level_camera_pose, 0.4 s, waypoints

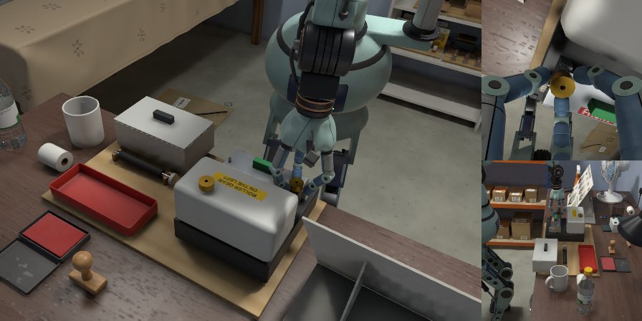R 127 529 561, -4 100 -8, -81 1 58, 28, tips 0 -22 147, 19 11 147, -19 11 147. Base. Camera 648, 3 65 76, 100 -5 0
R532632390496600492419501558028t500500500i500500500m500500500 B500500500

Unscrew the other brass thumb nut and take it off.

R532632390496600492419501558006t500518493i480489490m519489491 B500499500
